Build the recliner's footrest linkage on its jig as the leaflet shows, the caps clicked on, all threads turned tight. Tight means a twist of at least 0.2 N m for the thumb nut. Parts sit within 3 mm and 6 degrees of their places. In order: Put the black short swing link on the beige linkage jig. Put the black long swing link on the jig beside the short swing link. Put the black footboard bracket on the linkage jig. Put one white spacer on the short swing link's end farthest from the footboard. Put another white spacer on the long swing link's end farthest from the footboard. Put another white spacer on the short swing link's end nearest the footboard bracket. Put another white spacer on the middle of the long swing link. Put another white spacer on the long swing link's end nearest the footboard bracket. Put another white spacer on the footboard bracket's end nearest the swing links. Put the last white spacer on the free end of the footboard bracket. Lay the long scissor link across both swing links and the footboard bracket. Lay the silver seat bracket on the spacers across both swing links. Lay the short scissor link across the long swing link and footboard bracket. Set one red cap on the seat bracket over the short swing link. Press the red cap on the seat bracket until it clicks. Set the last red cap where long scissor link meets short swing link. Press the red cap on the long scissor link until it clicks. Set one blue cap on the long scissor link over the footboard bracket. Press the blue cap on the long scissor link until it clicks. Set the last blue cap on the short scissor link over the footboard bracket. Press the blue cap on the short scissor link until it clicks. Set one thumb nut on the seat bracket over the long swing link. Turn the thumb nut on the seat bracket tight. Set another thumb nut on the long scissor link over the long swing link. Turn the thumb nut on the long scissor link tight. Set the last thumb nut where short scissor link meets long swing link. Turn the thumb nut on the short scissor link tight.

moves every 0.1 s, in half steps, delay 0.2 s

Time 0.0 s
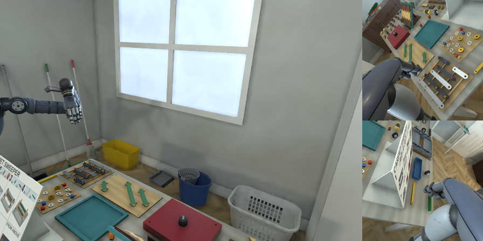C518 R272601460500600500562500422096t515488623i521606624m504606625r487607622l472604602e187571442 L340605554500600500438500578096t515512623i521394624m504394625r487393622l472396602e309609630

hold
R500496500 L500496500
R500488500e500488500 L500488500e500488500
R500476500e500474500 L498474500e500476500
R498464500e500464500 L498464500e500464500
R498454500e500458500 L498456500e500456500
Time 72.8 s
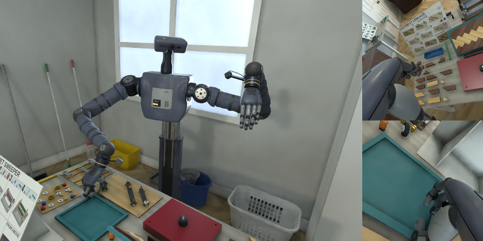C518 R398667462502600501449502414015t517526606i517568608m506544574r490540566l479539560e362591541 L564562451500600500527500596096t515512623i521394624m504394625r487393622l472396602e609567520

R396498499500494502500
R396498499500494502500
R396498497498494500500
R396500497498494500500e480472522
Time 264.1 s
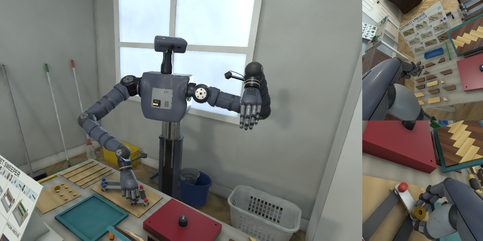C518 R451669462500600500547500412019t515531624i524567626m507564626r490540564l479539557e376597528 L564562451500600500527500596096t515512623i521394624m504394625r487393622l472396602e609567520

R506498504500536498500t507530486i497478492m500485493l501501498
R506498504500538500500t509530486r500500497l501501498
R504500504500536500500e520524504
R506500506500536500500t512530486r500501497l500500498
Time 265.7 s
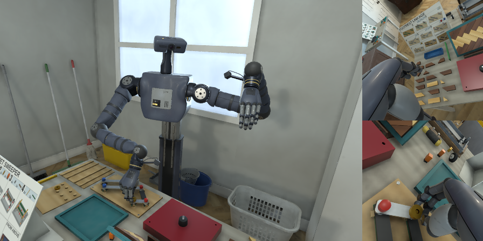C518 R449669463499600500467499405000t506545620i527564626m507551622r490543556l478542551e390612531 L564562451500600500528500596096t515512623i521394624m504394625r487393622l472396602e609567520

Rt508494502i497495498m499508502r500499504l501499503
Rt506480504i497504499m500517503r500498508l501497506
Rt506478504i498505499m501520504r500499505l501498507
Rt509481503i499505499m500518503
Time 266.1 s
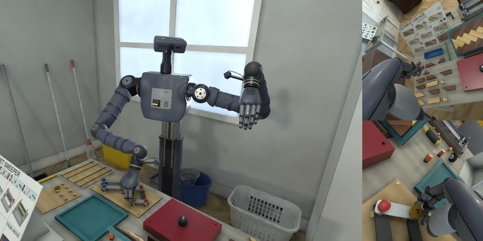C518 R450669463499600500468499405002t506542620i526565626m506553622r490542559l479541553e391612531 L564562451500600500527500596096t515512623i521394624m504394625r487393622l472396602e609567520

Rt505492501i499503499m499511501r500500502l500500502
Rt502499500i500501500m499503500r500500502l500500501
R496500500500498500500t500502500i500499501m500497500r500500502 L496498500
R496498500500486500500m500495500
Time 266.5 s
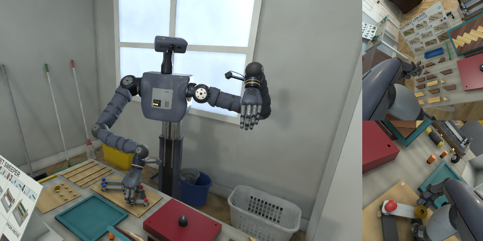C518 R452669463500600500468500405037t515521624i524571625m506575626r490541564l479539559e391612530 L565562451500600500527500596096t515512623i521394624m504394625r487393622l472396602e609567520

R498498500500472500500t500502500i500499500r500499501
R498500498500466500500t500501500
R498500498500464498500
R498498500500464498500e468476498 L500500500
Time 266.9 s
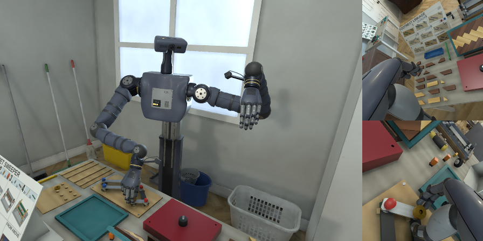C518 R452669463500600500485500401031t515523624i524570625m506570626r490540566l479539559e387610531 L564562451500600500527500596096t515512623i521394624m504394625r487393622l472396602e609566520

R498498500500458500500
R498500500500432500500
R498502500500414500500e454436482
R498498498500442498500 L500500502
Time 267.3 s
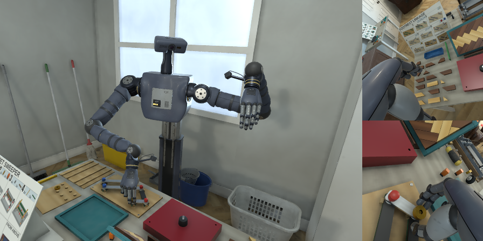C518 R451669463500600500515500401031t515523624i524570625m506570626r490540566l479539559e379603530 L564562451500600500527500596096t515512623i521394624m504394625r487393622l472396602e609567520

R498498498500480498500
hold
Rt500504500i500496500m500495500
Rt500505500i500495500m500494500
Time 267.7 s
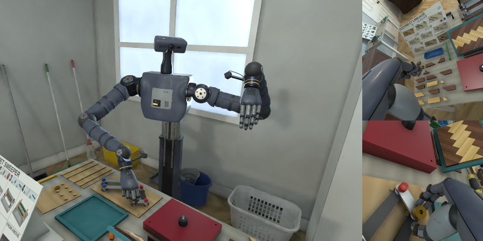C518 R451669463500600500547500412031t515523624i524570625m506570626r490540566l479539559e376597528 L564562451500600500527500596096t515512623i521394624m504394625r487393622l472396602e609567520

Rt500505500i500498500m500494500
Rt500505500i500501500m500499500
Rt500504500m500500499
Rt500499500i500499500m500498499
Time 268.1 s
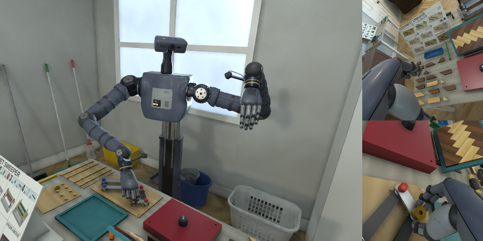C518 R451669462500600500547500412023t515528624i524567626m506565626r490540566l479539559e376597528 L564562451500600500527500596096t515512623i521394624m504394625r487393622l472396602e609567520

Rt501509497i499493498m500492497r500500499l500500499
Rt501516495i499490498m500489497r500500497l500500497
R500500502500502500500t501517494i499490497m499489496
R500500502500514500500t502520493i499489497m499489496r500500497l501500497
R502500504500528500500t503523491i498487496m499487494r500500497l501501498
